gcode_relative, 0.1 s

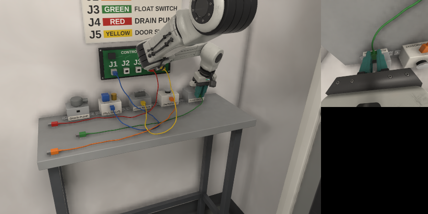R 838 -279 900, 33 0 -94, 0 100 1, 17. Base. Camera -176 353 1371, 84 -36 -42, -38 -92 2

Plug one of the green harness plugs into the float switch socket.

G91 G1 X1.9 Y-0.1 Z0.1 A0.0 B0.0 C0.0 S0.0
